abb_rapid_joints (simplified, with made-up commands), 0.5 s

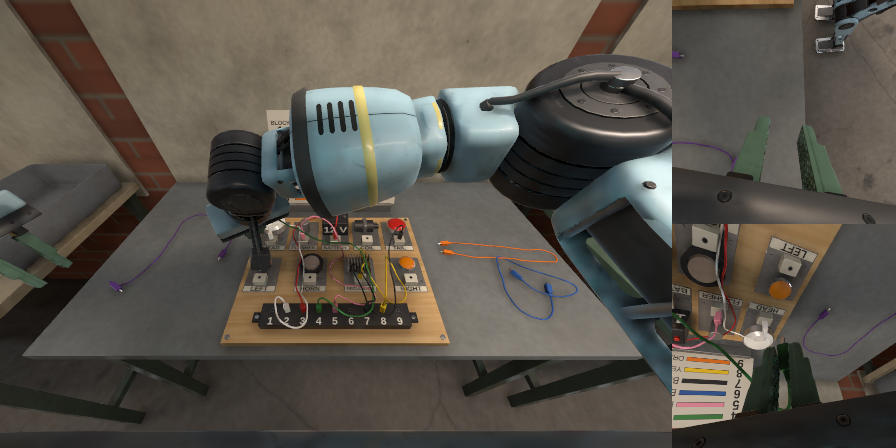R joints 132 -4 -101 90 80 -64 66, 487 160 226, 42 27 -87, -55 83 -1, 11. L joints 133 87 -98 102 111 -99 94, 389 469 233, -7 -29 -96, -97 26 -1, 28. Torso joints 430. Base. Head 0 45. Camera 183 0 543, 71 0 -70, 0 -100 0
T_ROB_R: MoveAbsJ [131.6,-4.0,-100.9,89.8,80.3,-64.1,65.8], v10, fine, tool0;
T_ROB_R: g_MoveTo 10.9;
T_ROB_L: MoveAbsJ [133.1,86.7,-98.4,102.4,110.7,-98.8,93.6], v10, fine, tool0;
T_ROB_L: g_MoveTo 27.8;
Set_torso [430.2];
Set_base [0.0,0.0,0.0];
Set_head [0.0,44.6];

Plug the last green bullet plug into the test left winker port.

T_ROB_R: MoveAbsJ [120.6,-12.0,-113.3,86.9,56.3,-56.6,86.9], v300, fine, tool0;
T_ROB_R: g_MoveTo 0.0;
T_ROB_L: MoveAbsJ [133.0,86.8,-98.4,102.4,110.7,-98.7,93.6], v10, fine, tool0;
